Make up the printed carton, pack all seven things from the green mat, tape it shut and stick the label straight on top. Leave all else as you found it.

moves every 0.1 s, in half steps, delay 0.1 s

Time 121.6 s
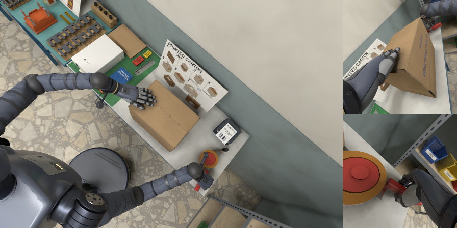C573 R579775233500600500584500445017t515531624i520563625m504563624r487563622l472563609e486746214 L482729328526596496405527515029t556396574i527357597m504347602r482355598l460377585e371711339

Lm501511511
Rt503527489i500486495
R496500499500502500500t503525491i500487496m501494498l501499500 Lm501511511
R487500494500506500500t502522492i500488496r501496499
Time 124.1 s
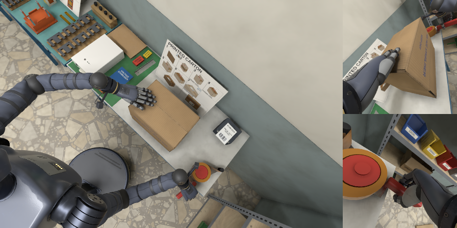C573 R557774220500600500565500424027t516526624i520568626m504567625r487567622l473567609e469752211 L482729328527596496405527516029t556396574i527356597m504347603r482355598l460377585e370711339

R500502502500502500500m500515500
Rm500510500r500512500
Rl500503500
R502500500 Li499504504
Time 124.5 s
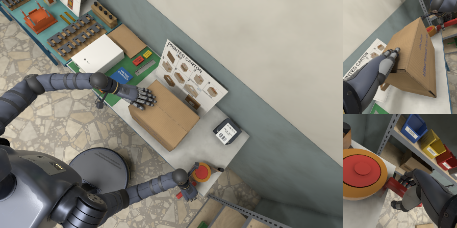C573 R557775220501600500564500423061t515509624i520585626m504584625r487583622l473587609e469752211 L482729328526596496405527516030t556396574i527356596m505347602r482355598l460377585e371711339

Ri501500500
Li499504505
R500500502
hold
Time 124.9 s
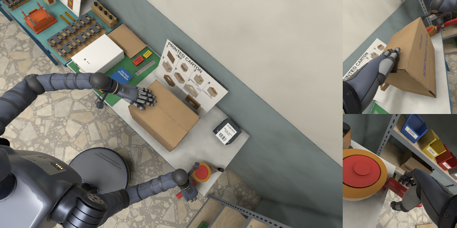C573 R557775220500600500564500423062t515508624i521585626m504585625r487585622l473588609e469752211 L482729328526596496405527515030t556396574i527356596m505347602r482355598l460377585e371711339

Lm501509510
R500502500 Li499503504
R498504500
R494508501500504500500 Li499505505m501509509
